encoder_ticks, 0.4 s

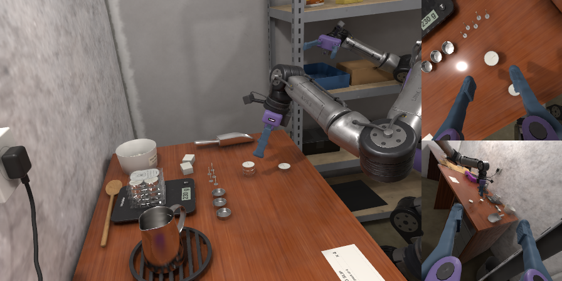R joints 35 29 -18 97 -64 74 -73, 495 -110 256, -2 100 -7, 96 4 26, 100. L joints 8 65 -5 120 54 -93 -130, 434 447 102, 32 14 -94, 38 -92 0, 64. Torso joints 164. Camera -30 1200 541, 59 -69 -42, -78 -62 -10
2442,2376,1842,3149,1314,2893,1223,100,2141,2791,1996,3418,2662,990,571,64,164

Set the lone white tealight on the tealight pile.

2442,2377,1842,3149,1314,2893,1223,100,2093,2770,1964,3541,2629,968,653,64,164
